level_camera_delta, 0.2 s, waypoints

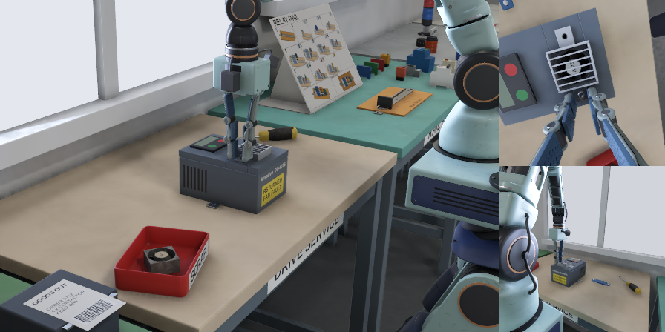R -6 466 1285, 1 100 0, 86 -1 -51, 21. Base. Camera 593, 1 36 93, 100 -3 0

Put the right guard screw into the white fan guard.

R500496500500499500500 B501500500
